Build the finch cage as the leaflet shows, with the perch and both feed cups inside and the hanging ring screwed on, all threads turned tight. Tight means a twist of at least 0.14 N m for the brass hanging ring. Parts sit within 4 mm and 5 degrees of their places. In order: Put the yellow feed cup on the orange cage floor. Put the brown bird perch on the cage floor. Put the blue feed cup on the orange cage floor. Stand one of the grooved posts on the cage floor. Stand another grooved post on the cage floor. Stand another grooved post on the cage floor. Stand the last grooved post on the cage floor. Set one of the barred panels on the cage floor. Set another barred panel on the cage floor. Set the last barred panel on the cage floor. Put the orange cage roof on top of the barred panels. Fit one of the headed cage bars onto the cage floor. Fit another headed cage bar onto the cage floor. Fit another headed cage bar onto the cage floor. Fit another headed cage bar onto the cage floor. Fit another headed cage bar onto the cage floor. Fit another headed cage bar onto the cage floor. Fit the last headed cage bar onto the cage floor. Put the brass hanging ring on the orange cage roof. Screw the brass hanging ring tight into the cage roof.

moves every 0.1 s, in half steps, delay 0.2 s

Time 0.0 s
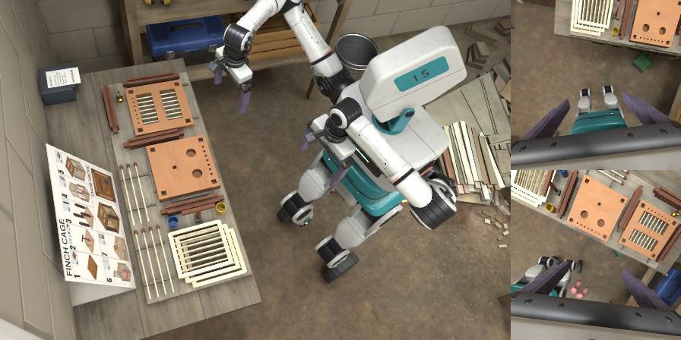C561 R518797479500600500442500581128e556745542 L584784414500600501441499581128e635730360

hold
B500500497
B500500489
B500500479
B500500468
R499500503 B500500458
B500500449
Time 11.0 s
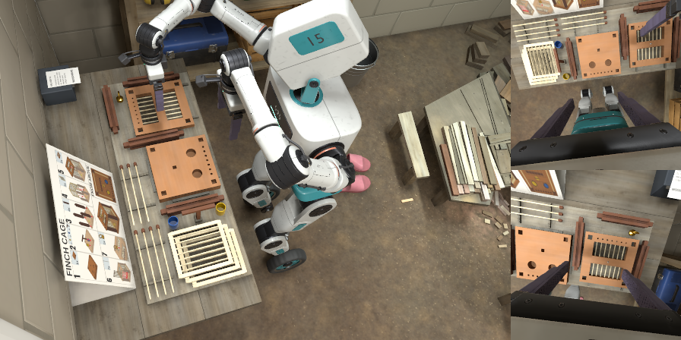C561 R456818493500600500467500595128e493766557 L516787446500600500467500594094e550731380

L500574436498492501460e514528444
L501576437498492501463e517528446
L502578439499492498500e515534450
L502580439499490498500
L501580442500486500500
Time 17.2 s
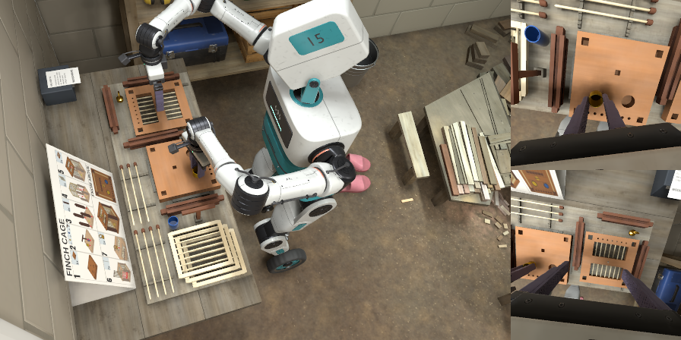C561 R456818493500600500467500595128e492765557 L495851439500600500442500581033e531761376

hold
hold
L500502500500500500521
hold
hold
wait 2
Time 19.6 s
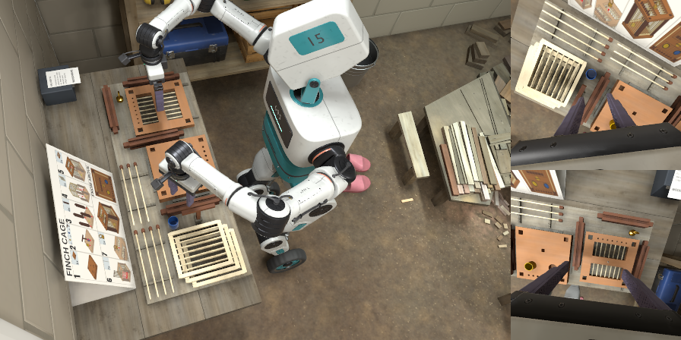C561 R456818493500600500467500595128e493765557 L484834402501600499417501555054e544757359

L488542486499490503500
L502534499500496500500
L505532501
L506530503499500498500
hold
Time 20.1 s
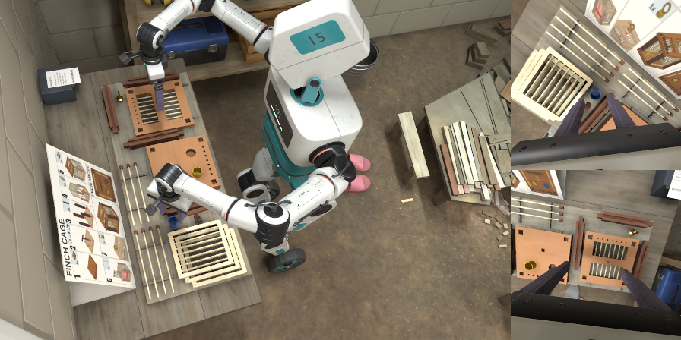C561 R456818494500600500467500595128e492765557 L478841391499600500409499541053e544761357

hold
L505548504
L504566502501498502500
L506578503
L507590505
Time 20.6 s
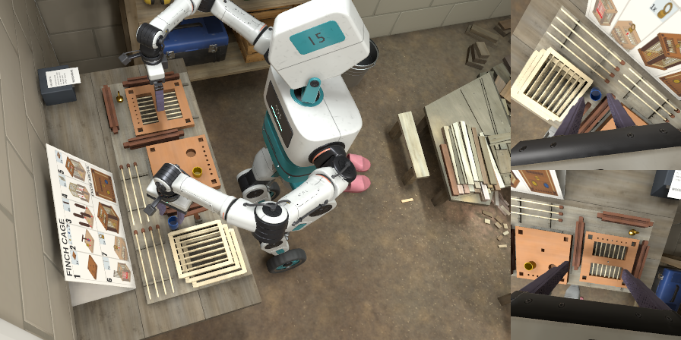C561 R456818494500600500467500595128e492765557 L477842391500600499409500541054e543762358

L494506497502500499500
hold
L498458504
hold
hold
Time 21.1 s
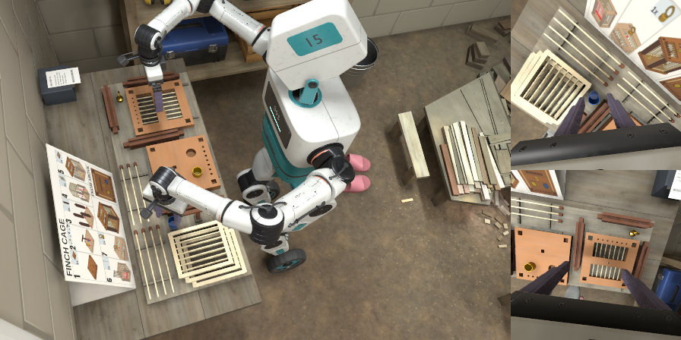C561 R456818493500600500467500595128e492765557 L476843390501600500408501540054e542763358

hold
hold
hold
hold
hold
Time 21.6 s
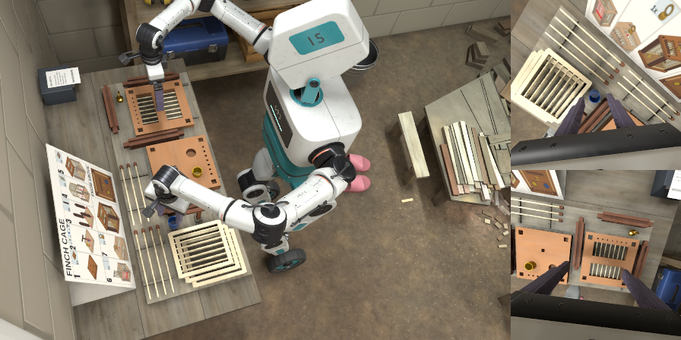C561 R456818493500600500467500595128e493765557 L477843391500600500408500540054e543763358

hold
hold
hold
hold
hold
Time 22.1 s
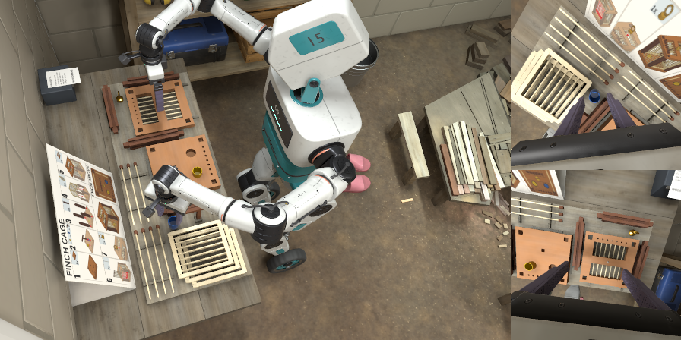C561 R456818493500600500467500595128e492765557 L476843391500600500408500540054e543763358

hold
hold
hold
L500496496497510499492
L498492492497520499500
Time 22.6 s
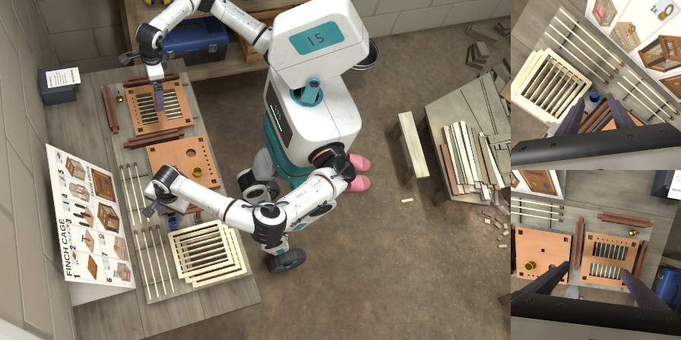C561 R456818493500600500467500595128e492765557 L476843391500600500408500540054e543763358

L499490491497526499500
L504490491499532498500
L509492499499536498500
L509498508500536500500
L507502512503536501500
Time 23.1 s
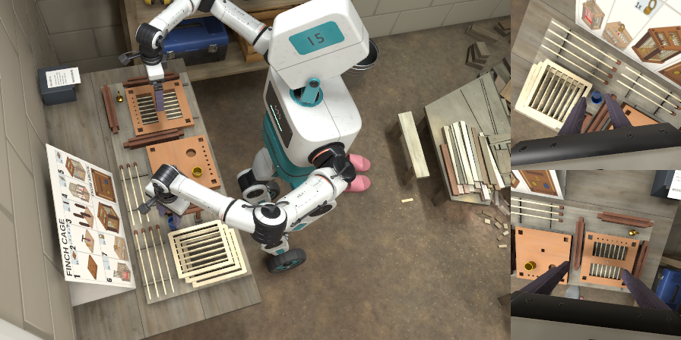C561 R456818493500600500467500595128e492765557 L477841389501600498418502557046e543763357

L505506513503532501500e502500496
L502514511503524501500
L501518506502514499500
L500514500502506499500
hold
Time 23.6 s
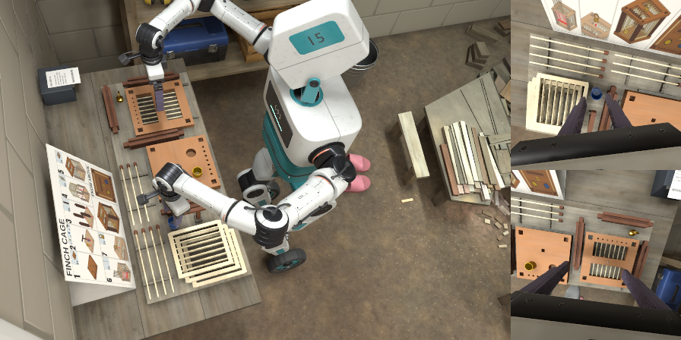C561 R456818493500600500467500595128e492765557 L478842391499600499439500580046e544763356

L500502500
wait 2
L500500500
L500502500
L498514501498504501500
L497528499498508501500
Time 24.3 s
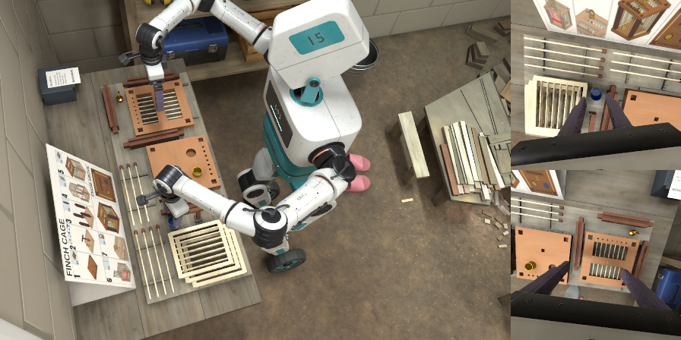C561 R456818493500600500467500595128e492765557 L478844392500600500442500581046e544764356

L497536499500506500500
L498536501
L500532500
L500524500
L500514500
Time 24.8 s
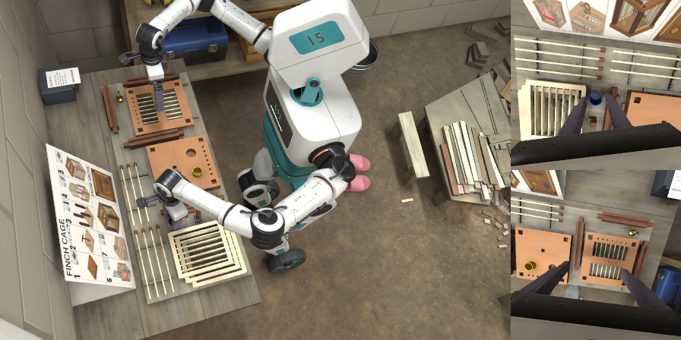C561 R456818493500600500467500595128e492765557 L478851392500600500445500583046e542768356

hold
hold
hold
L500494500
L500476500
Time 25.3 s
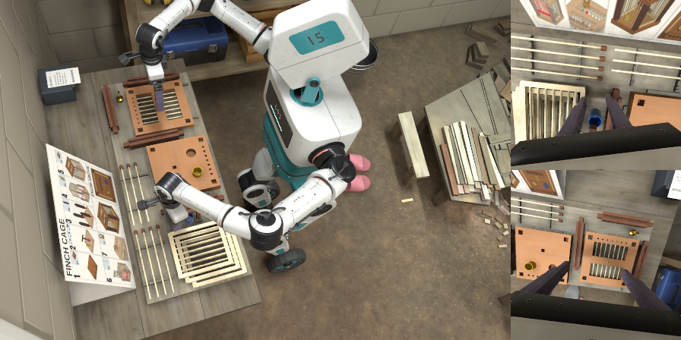C561 R456818493500600500467500595128e492765557 L478855392500600500445500583046e542770356

L500458500
L500454500
L500458500
L500476500
L500492500
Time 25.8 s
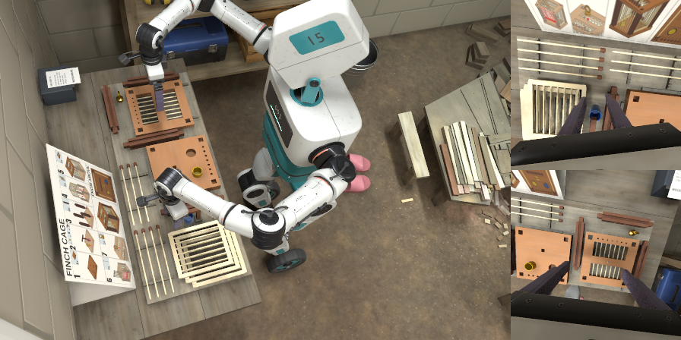C561 R456818493500600500467500595128e492765557 L478847392499600500445500583046e543766356

hold
hold
L508484502500504500488e505484501
L519464505499510498500
L540452514499518498500
L560452520502526499500
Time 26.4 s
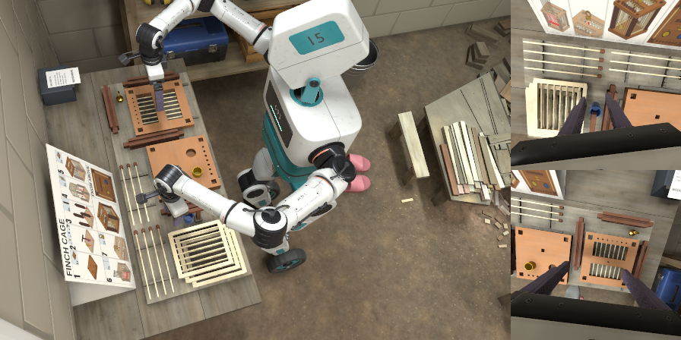C561 R456818493500600500467500595128e492765557 L479843392500600500446500584046e544764356

L571458523502528499500
L573472522500526500500
L551496517500518500500
L528514509501510497500
L511516503
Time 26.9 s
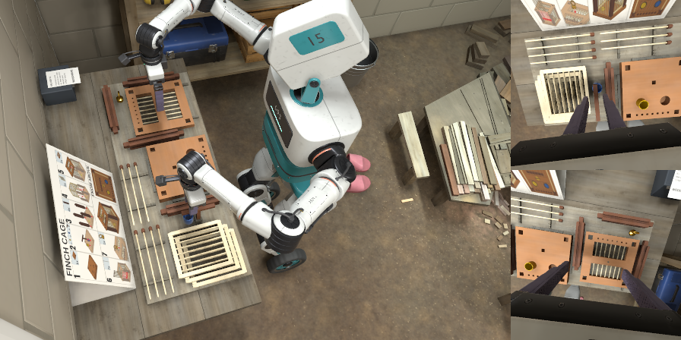C561 R456818493500600500467500595128e492765557 L494831397499600500466500594034e553758350

hold
L500500500500500500500
hold
L500500500
hold
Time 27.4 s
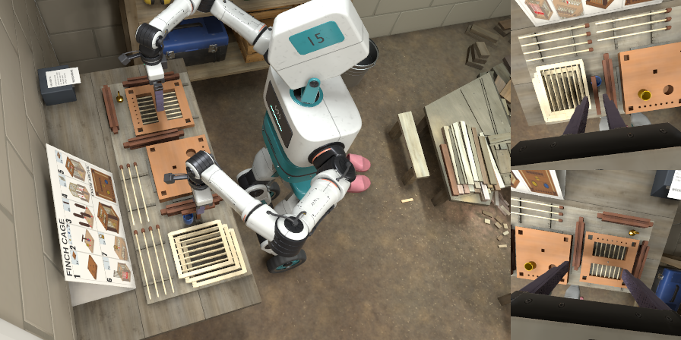C561 R456818493500600500467500595128e492765557 L498833398500600500470500595034e555759349

L500504500
L498518501
L498534501501498502500e496506500
L500542500
L500542500
L500540500
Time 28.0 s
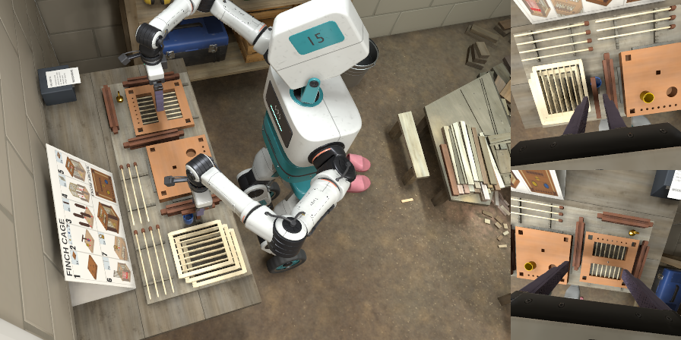C561 R456818493500600500467500595128e492765557 L498838398499600500469500595034e554760349

L500530500
L500516500
hold
hold
hold
